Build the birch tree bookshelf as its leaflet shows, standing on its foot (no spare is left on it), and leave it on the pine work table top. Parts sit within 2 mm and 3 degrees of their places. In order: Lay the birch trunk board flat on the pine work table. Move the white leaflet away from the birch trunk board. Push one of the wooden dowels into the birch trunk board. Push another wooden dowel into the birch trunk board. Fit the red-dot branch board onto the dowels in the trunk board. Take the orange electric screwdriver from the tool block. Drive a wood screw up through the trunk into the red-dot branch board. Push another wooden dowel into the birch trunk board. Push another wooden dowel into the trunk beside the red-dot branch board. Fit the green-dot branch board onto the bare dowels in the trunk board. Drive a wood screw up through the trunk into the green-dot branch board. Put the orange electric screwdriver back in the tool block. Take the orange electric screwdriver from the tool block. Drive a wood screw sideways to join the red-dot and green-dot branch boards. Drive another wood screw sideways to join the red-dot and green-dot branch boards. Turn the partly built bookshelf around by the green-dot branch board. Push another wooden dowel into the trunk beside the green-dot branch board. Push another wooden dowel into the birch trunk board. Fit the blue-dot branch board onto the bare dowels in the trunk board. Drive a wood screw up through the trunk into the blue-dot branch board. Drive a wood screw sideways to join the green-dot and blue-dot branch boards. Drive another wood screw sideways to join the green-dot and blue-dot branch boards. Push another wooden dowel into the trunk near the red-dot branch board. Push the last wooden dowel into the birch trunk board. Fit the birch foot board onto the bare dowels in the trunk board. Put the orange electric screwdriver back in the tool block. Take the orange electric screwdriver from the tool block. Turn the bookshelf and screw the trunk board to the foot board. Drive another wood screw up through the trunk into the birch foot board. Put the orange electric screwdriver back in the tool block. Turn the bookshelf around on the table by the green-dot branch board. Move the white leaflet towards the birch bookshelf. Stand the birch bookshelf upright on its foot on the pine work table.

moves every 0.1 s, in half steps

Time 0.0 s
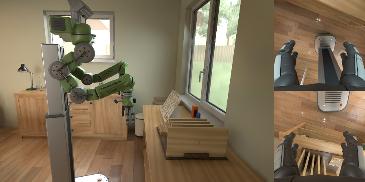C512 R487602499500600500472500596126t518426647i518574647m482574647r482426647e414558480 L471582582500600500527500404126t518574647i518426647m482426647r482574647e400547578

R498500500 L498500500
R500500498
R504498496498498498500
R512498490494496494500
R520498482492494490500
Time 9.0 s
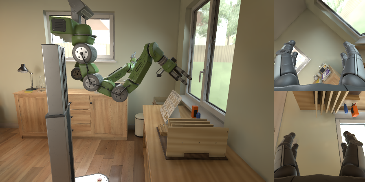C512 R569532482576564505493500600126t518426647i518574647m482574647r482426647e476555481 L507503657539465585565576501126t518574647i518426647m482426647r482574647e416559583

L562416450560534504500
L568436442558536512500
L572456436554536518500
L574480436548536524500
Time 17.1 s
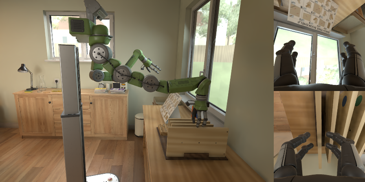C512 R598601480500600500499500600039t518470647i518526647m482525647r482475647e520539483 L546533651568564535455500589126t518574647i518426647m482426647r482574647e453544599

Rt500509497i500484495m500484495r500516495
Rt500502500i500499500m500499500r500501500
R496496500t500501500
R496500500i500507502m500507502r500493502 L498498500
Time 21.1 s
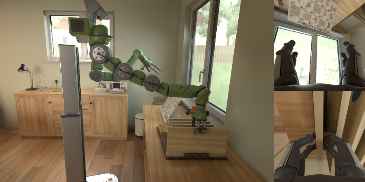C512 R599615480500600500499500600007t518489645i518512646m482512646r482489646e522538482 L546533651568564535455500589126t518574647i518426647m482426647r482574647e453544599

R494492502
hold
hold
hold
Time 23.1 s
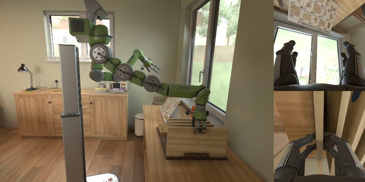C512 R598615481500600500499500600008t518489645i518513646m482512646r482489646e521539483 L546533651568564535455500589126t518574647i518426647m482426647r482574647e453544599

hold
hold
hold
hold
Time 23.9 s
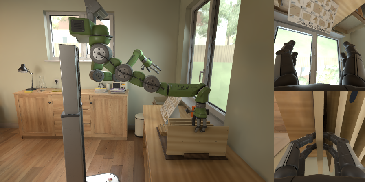C512 R599611480501600500499500600008t518489645i518513646m482512646r482489646e521540483 L546533651568564535455500589126t518574647i518426647m482426647r482574647e453544599

R494432502
R494418502e502488500
R496406500e508480500
R496404500e512474500
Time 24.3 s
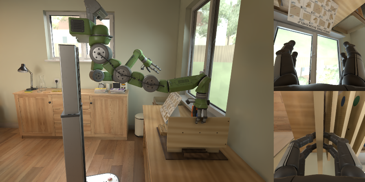C512 R598598480501600500499500600007t518489645i518513646m482512646r482489646e520539483 L546533651568564535455500589126t518574647i518426647m482426647r482574647e453544599

R498400500e518464500
R496400502
R496398502
R496402502500502502500
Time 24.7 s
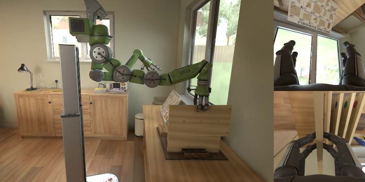C512 R598576480501600500500500600007t518489645i518513646m482512646r482489646e522533483 L546533651568564535455500589126t518574647i518426647m482426647r482574647e453544599

R496412504500506502500
R496426508500510502500t500534477m500452460r500546462
R496448516500520500500
R496470524500528500500
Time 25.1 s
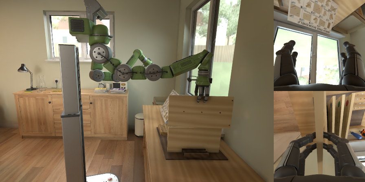C512 R598564483501600500511500599007t518489645i518513646m482512646r482488646e523523483 L546533651568564535455500589126t518574647i518426647m482426647r482574647e453544599

R496486530500534500500
R498490532500536500500
R498492534502538500500
R498492536502538500500
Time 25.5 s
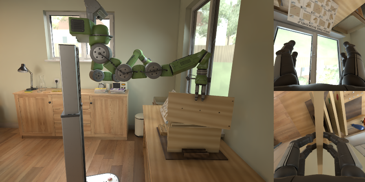C512 R599563489500600500537500593007t518489645i518512646m482512646r482488646e523520487 L546533651568564535455500589126t518574647i518426647m482426647r482574647e453544599

R498492536500538500500
R498492538500536500500
R500490540500538500500
R500490538500538500500
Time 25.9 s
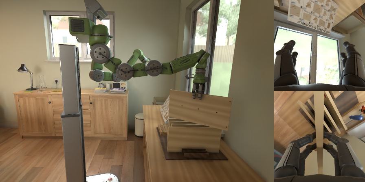C512 R600563497500600500561500579007t519489645i518513646m482512646r482488646e524517491 L546533651568564535455500589126t518574647i518426647m482426647r482574647e453544599

R498490538500536498500
R498490538500536498500
R496490538500538500500
R496488536502538500500
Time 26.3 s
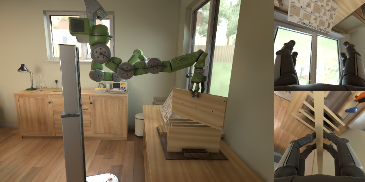C512 R600563505500600500580500560007t519489645i518513646m482512646r482488646e524514495 L546533651568564535455500589126t518574647i518426647m482426647r482574647e453544599

R496490534502538500500
R498490534500538498500
R498490532500538498500
R496492532500536500500
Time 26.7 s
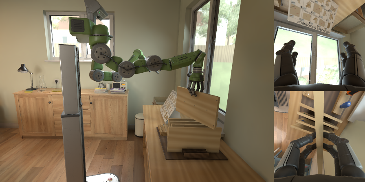C512 R601562513500600500594500535007t519489645i518513646m482512646r482488646e524510498 L546533651568564535455500589126t518574647i518426647m482426647r482574647e453544599

R498492532500536500500e510492518 Le504498502
R500494532500538500500e510496518
R500496530500536498500e510490516
R500496526502532498500e506484514
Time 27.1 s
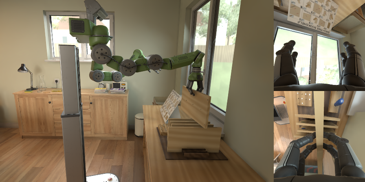C512 R602563519500600500600500509007t519489645i518512646m482512646r482488646e526509502 L546533651568564535455500589126t518574647i518426647m482426647r482574647e453544599

R498496518502524500500e506488510
R496494512500514500500
R494492504500506500500
R494492500500502498500
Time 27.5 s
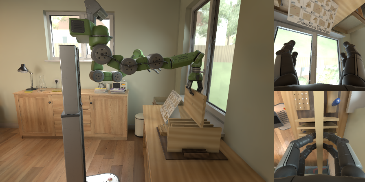C512 R602563522500600500600500499007t519489645i518513646m482512646r482488646e527507504 L546533651568564535455500589126t518574647i518426647m482426647r482574647e453544599

hold
hold
hold
R494492498500500500500
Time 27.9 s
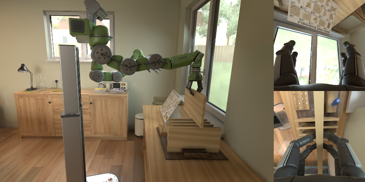C512 R602563522500600500600500500007t519489645i518513646m482512646r482488646e526508504 L546533651568564535455500589126t518574647i518426647m482426647r482574647e453544599

B500501500
B500506500
B500512500
B500519500
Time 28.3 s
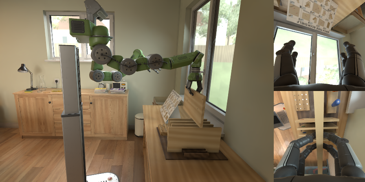C512 R602563523500600500600500499007t519489645i518513646m482512646r482488646e526507506 L546533652568564535455500589126t518574647i518426647m482426647r482574647e452544601

B500525500
B500531500
B500537500
B500543500
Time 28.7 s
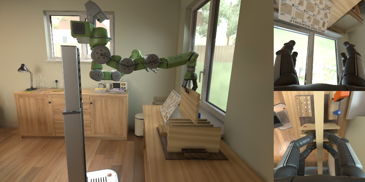C512 R598563538500600500600500500007t519489645i518513646m482512646r482488646e523507518 L542533667568564535455500589126t518574647i518426647m482426647r482574647e449544614

B500548500
B499552500
B499556500
B499559501
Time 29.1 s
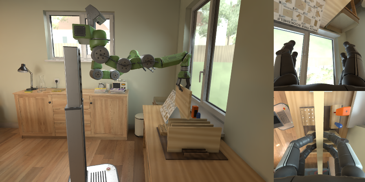C512 R592563559500600500600500500007t519489645i518513646m482512646r482488646e517507539 L536533689568564535455500589126t518574647i518426647m482426647r482574647e443544634

B500562501
B500564500
B500566500
B499567500
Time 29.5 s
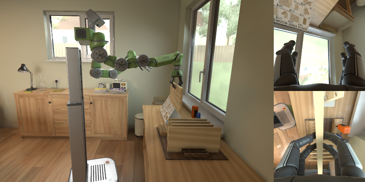C512 R585563586500600500600500500007t519489645i518513646m482512646r482489646e510507565 L528533716568564535455500589126t518574647i518426647m482426647r482574647e436544660

B499568500
B499568500
B500567501
B500565501
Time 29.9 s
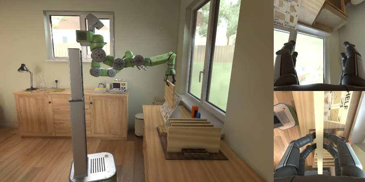C512 R578563611500600500600500500007t519489645i518513646m482512646r482488646e502507592 L521533740568564535455500589126t518574647i518426647m482426647r482574647e428544688

B499563500
B499560500
B500556500
B500552500
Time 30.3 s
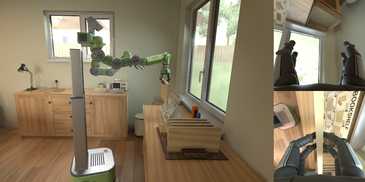C512 R570563638500600500600500500007t519489645i518513646m482512646r482488646e495507617 L514533768568564535455500589126t518574647i518426647m482426647r482574647e422544712

B499548500
B499543500
B500538500
B500533500
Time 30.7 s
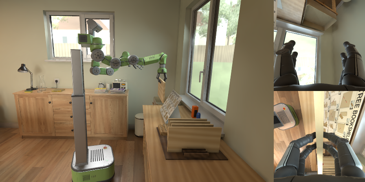C512 R565563655500600500600500500007t519489645i518513646m482512646r482488646e490507635 L509533785568564535455500589126t518574647i518426647m482426647r482574647e416544730

B500527500
B500520500
B500513500
B500507500
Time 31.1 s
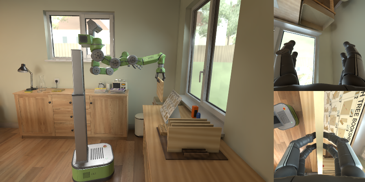C512 R563563663500600500600500500007t519489645i518513646m482512646r482488646e488507644 L507534792568564534455500589126t518574647i518426647m482426647r482574647e414544739

hold
hold
hold
hold
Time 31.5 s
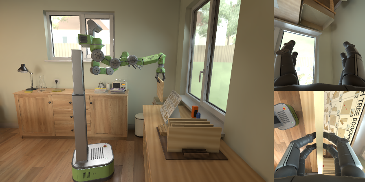C512 R563563662500600500600500500007t519489645i518513646m482512646r482488646e488507644 L507533791568564535455500589126t518574647i518426647m482426647r482574647e414544740

hold
hold
R492496500 L496502500
R494506498e504506500 L496510498e504512502
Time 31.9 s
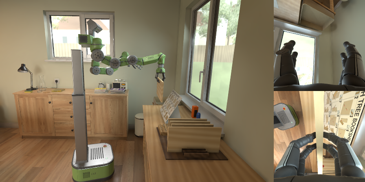C512 R563563663500600500600500500007t519489645i518513646m482512646r482488646e487508644 L507534792568564535455500589126t518574647i518426647m482426647r482574647e414544740

R494518496e504520500 L496522498e504524502
R494530496e504532500 L496534498e504536502
R494540498e502540500 L498544498e502542500
R494546500e504544502 L496552500e500548500
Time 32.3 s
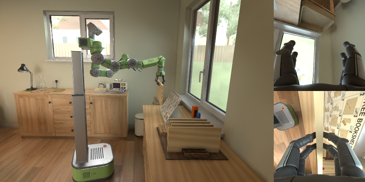C512 R563572662500600500600500500007t519489645i518513646m482512646r482488646e487515644 L507543792568564535455500589126t518574647i518426647m482426647r482574647e414551739

R494542500e504542502 L496548500e502548500
R494536500e504538502 L496542500e504544502
R494534498e504536502 L496538498e504542502
R494536498e504538502 L496540498e504542502
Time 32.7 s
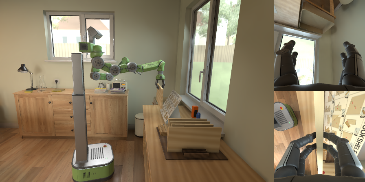C512 R563581662500600500600500500007t519489645i518513646m482512646r482488646e487525644 L507551792568564535455500589126t518574647i518426647m482426647r482574647e413561739

R494536498e504538500 L496542500e504542502
R494536500e504538502 L496542500e504542502
R494536500e504538502 L496540500e504542502
R494536500e504538500 L496540498e504542502
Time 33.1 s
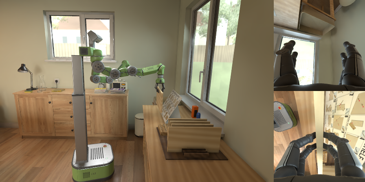C512 R563591662500600500600500500007t519489645i518513646m482512646r482488646e487534644 L507562792568564535455500589126t518574647i518426647m482426647r482574647e413570739

R494534498e504536500 L496538498e504540502
R494534498e504536500 L496538500e504540502
R494534498e502536500 L496538500e504540502
R494532498e504536500 L496538500e504540502
